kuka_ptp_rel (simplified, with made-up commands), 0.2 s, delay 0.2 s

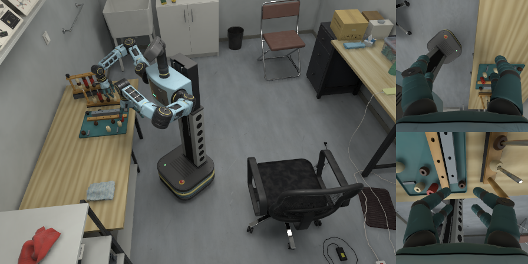R joints 60 114 -67 122 -76 86 -41, 277 -452 958, -12 9 -99, -63 -77 1, 38, tips 18 -27 131, 19 27 132, -19 27 131, -19 -27 131. L joints 114 27 -82 109 -63 100 50, 349 37 1126, 0 0 -100, 81 -59 0, 112, tips 19 66 131, 19 -66 131, -19 -66 131, -19 66 131. Torso joints 684. Base. Camera 784 1250 2262, -41 -54 -74, -76 65 -5

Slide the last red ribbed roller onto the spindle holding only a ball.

R: PTP_REL {A1 -2.63, A2 -5.76, A3 -0.21, A4 4.58, A5 -6.09, A6 -1.86, A7 6.49}
R: GRIP(38.0)
L: PTP_REL {A1 0.00, A2 -0.05, A3 -0.01, A4 -0.04, A5 0.00, A6 0.00, A7 0.00}
